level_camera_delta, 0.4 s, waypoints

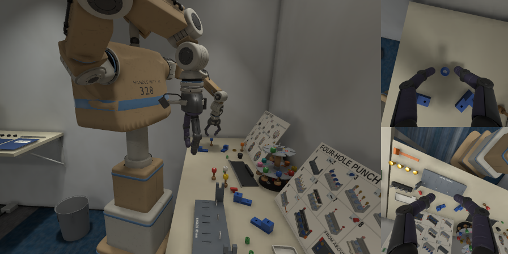R 4 194 528, 0 100 0, -28 0 96, 38, tips 0 -27 146, 0 27 147. L 160 420 1396, -8 92 39, 98 -1 20, 38, tips 0 28 146, 0 -27 146. Base. Camera 1291, 0 26 97, 100 -1 0

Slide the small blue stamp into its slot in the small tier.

R500500500500500500501i500501500 L503533494501500501501t500500500i500499500 B500500500
